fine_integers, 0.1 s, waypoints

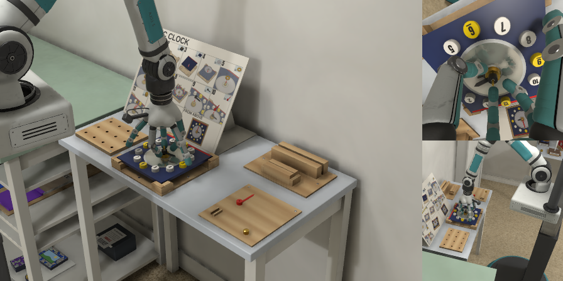R 484 79 57, 0 1 -100, 91 41 1, 34, tips 0 -26 146, 99 -31 140, 14 21 147, -13 20 146, -98 -31 140. Base. Camera -260 -1207 923, 50 71 -49, 81 -58 -1
48444,7851,5740,17052,26377,102,3428,0,-2568,14567,9876,-3081,13989,1439,2111,14694,-1300,2041,14639,-9819,-3125,14037,0,0,0

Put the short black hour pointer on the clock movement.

48450,7874,6175,16979,26344,297,4057,0,-2856,14647,11222,-3627,12902,1664,2353,14698,-1586,2276,14650,-11195,-3632,12964,37,-6,-4
